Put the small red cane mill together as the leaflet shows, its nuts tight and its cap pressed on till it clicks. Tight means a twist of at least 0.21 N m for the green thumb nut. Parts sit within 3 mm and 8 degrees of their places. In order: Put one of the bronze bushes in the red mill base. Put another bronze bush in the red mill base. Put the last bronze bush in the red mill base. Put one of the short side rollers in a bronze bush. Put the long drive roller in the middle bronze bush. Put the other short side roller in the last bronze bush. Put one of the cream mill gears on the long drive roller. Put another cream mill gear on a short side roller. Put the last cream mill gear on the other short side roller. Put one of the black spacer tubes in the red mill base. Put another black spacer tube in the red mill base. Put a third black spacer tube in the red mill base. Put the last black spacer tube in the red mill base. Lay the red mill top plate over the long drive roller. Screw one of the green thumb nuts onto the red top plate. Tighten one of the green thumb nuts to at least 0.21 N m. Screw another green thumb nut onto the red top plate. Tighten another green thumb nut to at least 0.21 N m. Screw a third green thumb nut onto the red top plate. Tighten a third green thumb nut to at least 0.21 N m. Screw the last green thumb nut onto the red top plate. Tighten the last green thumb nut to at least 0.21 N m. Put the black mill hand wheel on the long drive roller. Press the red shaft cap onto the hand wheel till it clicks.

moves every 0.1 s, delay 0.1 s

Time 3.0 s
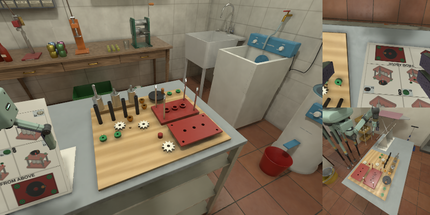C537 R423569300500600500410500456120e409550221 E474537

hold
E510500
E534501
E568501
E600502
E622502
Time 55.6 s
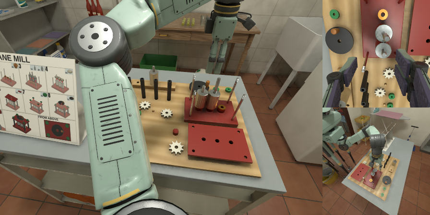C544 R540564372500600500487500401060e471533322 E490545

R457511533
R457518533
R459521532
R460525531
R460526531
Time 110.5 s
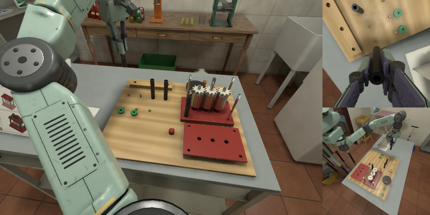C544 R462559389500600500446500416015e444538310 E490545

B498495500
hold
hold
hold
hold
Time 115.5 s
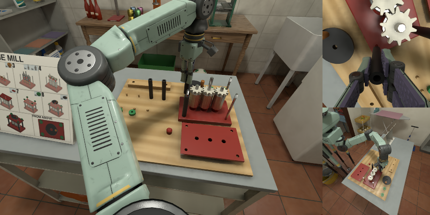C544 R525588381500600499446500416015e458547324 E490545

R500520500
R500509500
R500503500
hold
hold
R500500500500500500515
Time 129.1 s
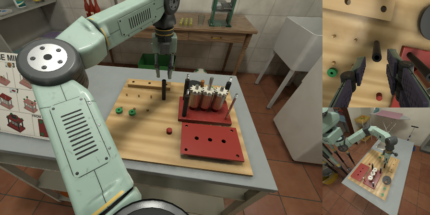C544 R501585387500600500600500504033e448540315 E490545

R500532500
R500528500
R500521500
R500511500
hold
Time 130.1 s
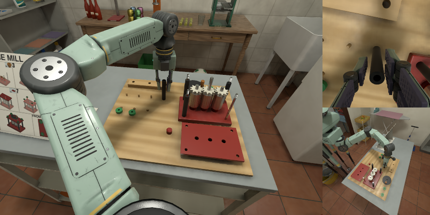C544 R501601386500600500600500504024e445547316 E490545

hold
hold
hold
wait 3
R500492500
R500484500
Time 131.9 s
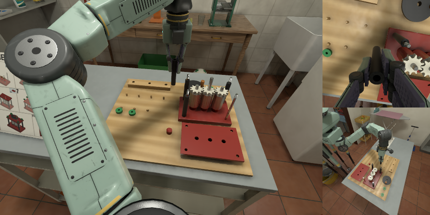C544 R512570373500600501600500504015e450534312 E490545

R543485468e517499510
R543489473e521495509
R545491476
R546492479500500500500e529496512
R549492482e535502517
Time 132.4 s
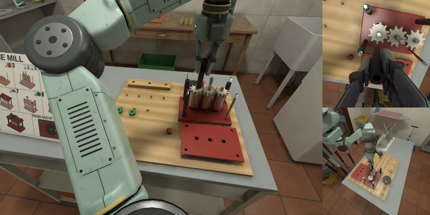C544 R534562358500600500600500504015e460531316 E490545

R551493486e539500515
R548494489e539496510
R542496491
R527502496
R515507499
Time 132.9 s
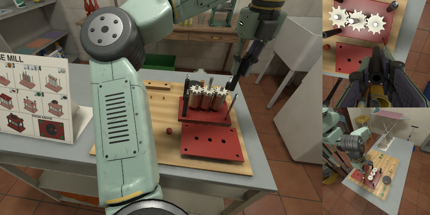C544 R558559350499600500600501504015e479530322 E490545

R505506500
R501502500
hold
hold
R500504500
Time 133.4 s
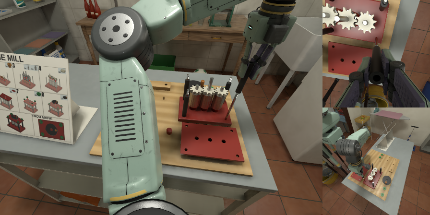C544 R562560350500600500600500504015e482530323 E490545

R500508500
R500512500
R500516500
R500525500
R500536500
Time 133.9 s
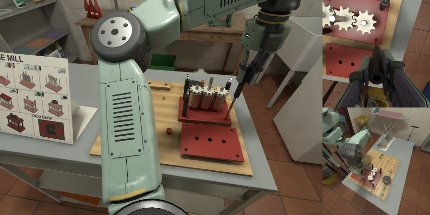C544 R562566350500600500600500504015e480532324 E490545

R500542500
R500545500
R500544500
R500541500
R500531500
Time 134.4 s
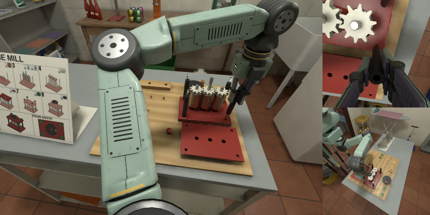C544 R562588350500600500600500504015e476540327 E490545

R500520500
R500509500
hold
hold
R500500500500500500515
R500500500500500500509
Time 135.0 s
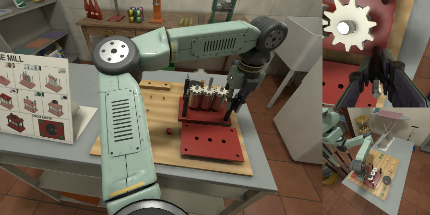C544 R562596350500600500600500504015e475544329 E490545

hold
hold
hold
hold
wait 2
R500491500
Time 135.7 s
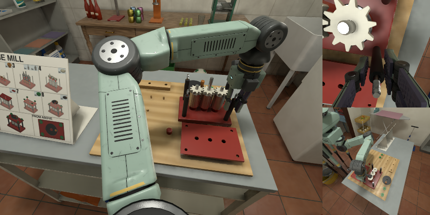C544 R562596350500600500600500504025e475544329 E490545

R500480500
R500467500e504489496
R500460500500500500509
R500463500
R500470499
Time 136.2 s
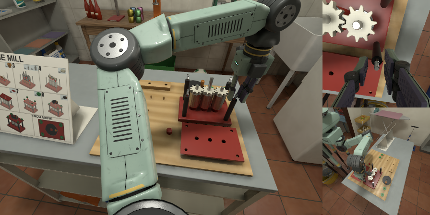C544 R562582350500600500600500504029e476540327 E490545

R500484500
hold
hold
hold
hold
B499504500
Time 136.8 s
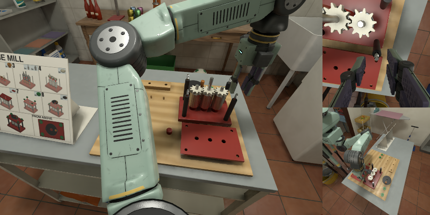C544 R562576350500600500600500504034e478536326 E490545

B498510500
B497517500
B497524500
B496530500
B495535501
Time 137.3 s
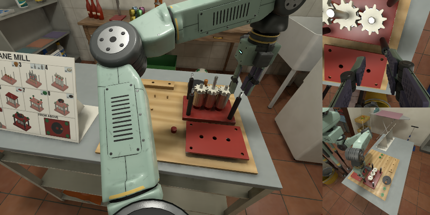C544 R562576350500600500600500504034e478536326 E490545

B494538501
B493541500
B493542500
B494541500
B494540501
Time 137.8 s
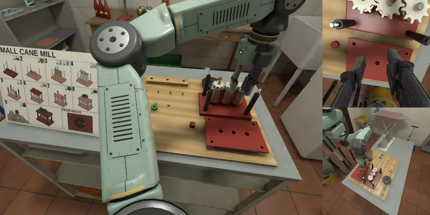C544 R562576350500600500600500504034e478536326 E490545

B494538501
B495533501
B496527500
B497522500
B497515500
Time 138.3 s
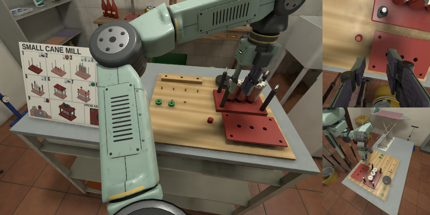C544 R562576350500600500600500504034e478536326 E490545

B499508500
B498504497
B494507489
B487514478
B480522467
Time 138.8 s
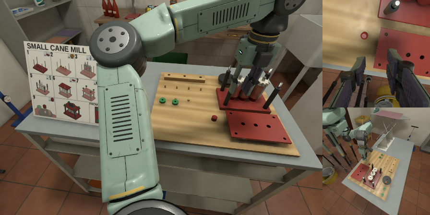C545 R562576350500600500600500504034e478536325 E490545

B474529457
B470535448
B467539442
B464542437
B463544436
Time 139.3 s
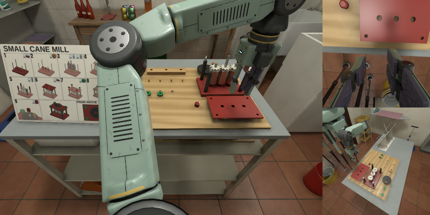C545 R562576350500600500600500504034e478536325 E490545

B463543436
B464543437
B467539441
B469536446
B473531453
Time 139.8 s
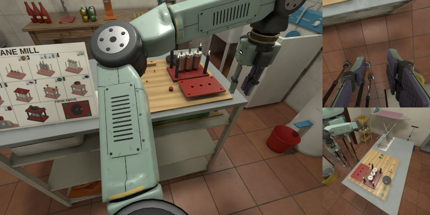C544 R562576350500600500600500504034e478536326 E490545

B478525462
B484518473
B491510484
hold
hold
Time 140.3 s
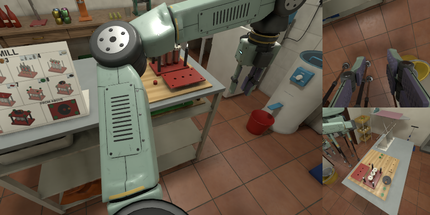C544 R562576350500600500600500504034e478536326 E490545

hold
hold
hold
hold
R497497505502498496500
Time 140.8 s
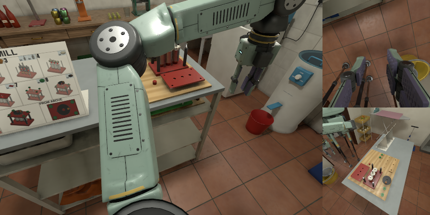C544 R562576350500600500600500504034e478536326 E490545

R493494511505495492500e481509500
R487496520508491487500e468520501
R485500527510489484500e460523498
R481504531512488481500
R481505532513487480500
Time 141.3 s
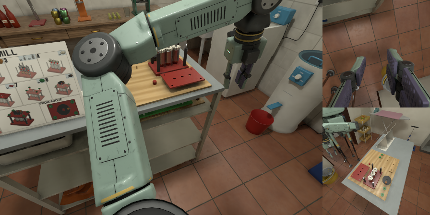C544 R558575358516598511597483514034e466542325 E490545

R479508533513486479500
R480510534513486479500
R480512533513487479500
R480513532514487479500
R480515532514486479500e465546481
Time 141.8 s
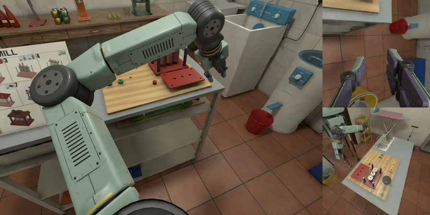C544 R548579375543581539579445527034e442557317 E490545

R481516530513486479500e471551482
R482520529513487479500
R482522528514487479500
R484526525514486479500
R487528521513486480500
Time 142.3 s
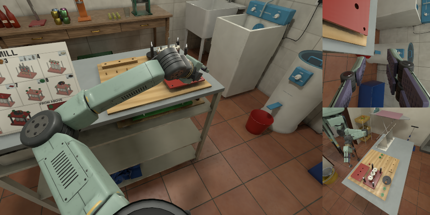C544 R538588390555549568545414525034e428584308 E490545

R490531517512487480500
R492530512512488482500
R496527506510490485500
R499519502506493490500
R499510501503496495500e519532488
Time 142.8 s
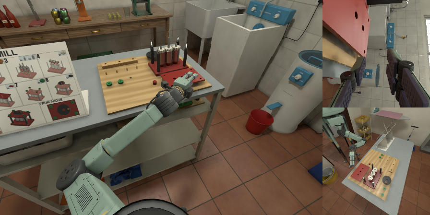C545 R533602398549515586510401512034e436628295 E490545

R500505501
hold
hold
R500508501e506509495
R500516504e512517491
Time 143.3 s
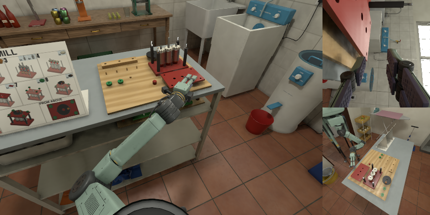C544 R533604398547510588505401509034e440636292 E490545

R500520509e512516492
R499516512e509509497
R498510514e509507501
R498504515e511506504
R498501515e510504506
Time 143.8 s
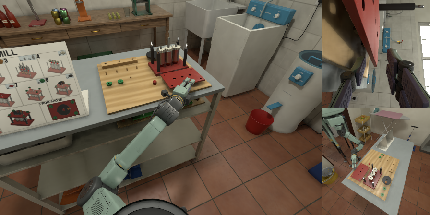C544 R532612403547511588505401509034e446642290 E490545

R498500514e508501507
R498500514e506501506
R498500512e506500506
R499500507e504501503
R499500503
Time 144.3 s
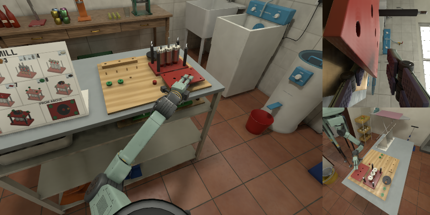C544 R531612410547511588505401509034e450642293 E490545

hold
R500500500500500500466
hold
hold
hold
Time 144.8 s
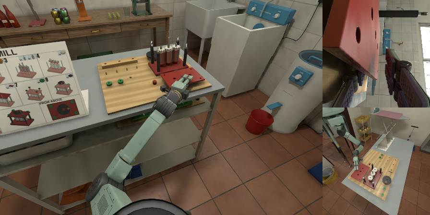C544 R531612411547511588505401510026e450642293 E490545

hold
hold
hold
hold
hold
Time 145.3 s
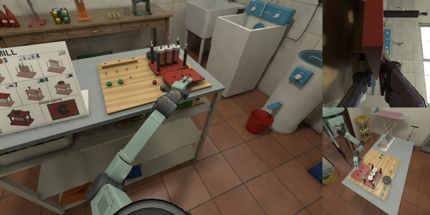C545 R531612411547511588505401510008e450643293 E490545

hold
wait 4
R500491499502500500500
R500483499504500499500
R499474500506500498500
R499469501507499497500
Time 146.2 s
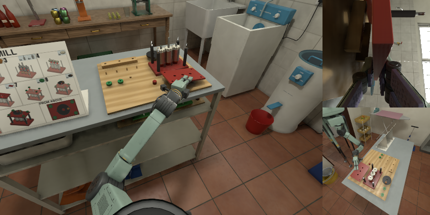C545 R531609411547509588504400509008e450642294 E490545

R499462502508499497500e510501508
R498456504507500498500
R496453507505500499500
R494453511e493473523
R491456517e490468524
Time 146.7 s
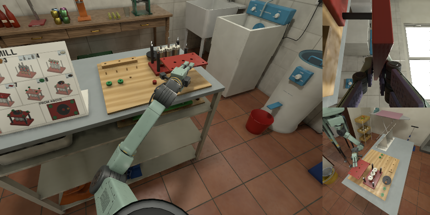C545 R530590413547500588500400500008e452638300 E490545

R488460523e489465523
R485469530e491467520
R482477535e493469517
R479487539e495472514
R479494540e496474512
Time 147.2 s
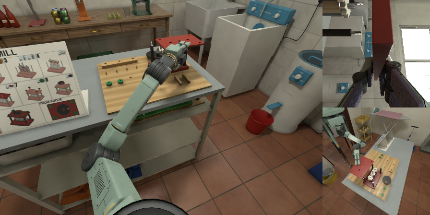C545 R524572426547499588500400499008e447620312 E490545

R479499540e498475512
R481502536501499500500e499477511
R485504527
R490506516
R495504507
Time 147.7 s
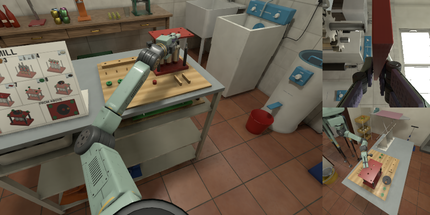C545 R515571445547498588499400499008e445607318 E490545

hold
R500499500
hold
hold
hold
R499503499502499500500
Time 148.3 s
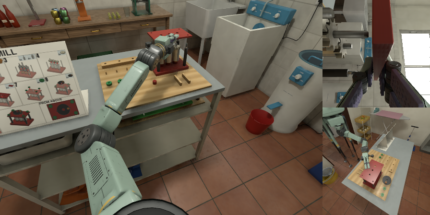C545 R514573447546499589499400499008e446606318 E490545

R500508498
R501511499
R501510499
R500510499
R500511499
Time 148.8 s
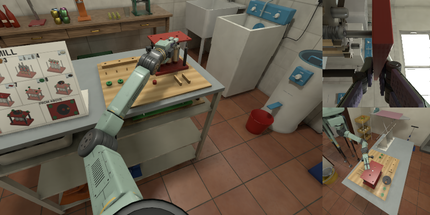C545 R514578447546498589499400498008e447611317 E490545

R500511500
R500511500
R500511500e500505497
R500511500e499504497
R500510500
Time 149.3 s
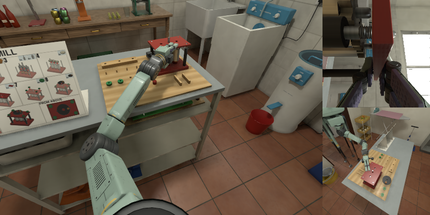C545 R514585447546498589499400498008e447615316 E490545

R500509499
R500504499
R500501499
hold
R500499500
R500500500500500500514
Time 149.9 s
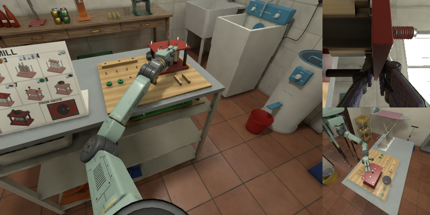C545 R514588447546498589499400498008e447616315 E490545

R500500500500500500508
hold
hold
hold
hold
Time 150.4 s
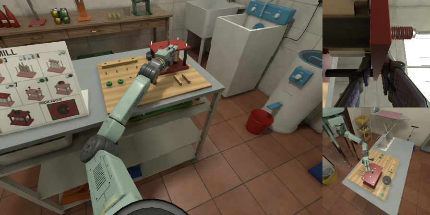C544 R514588447546498589499400498016e447616315 E490545

hold
hold
hold
R500501501
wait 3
R504500490
R508500481499500500500
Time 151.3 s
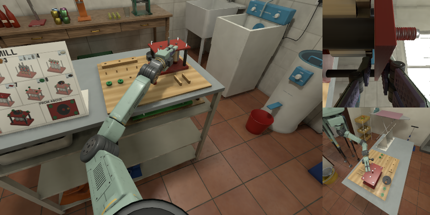C544 R514588447546498589499400498016e448616315 E490545

R510500476495499502500e502515492
R509499476489497504529e499503497
R508497475481496506500
R507493475475495507500
R505489475472495508500
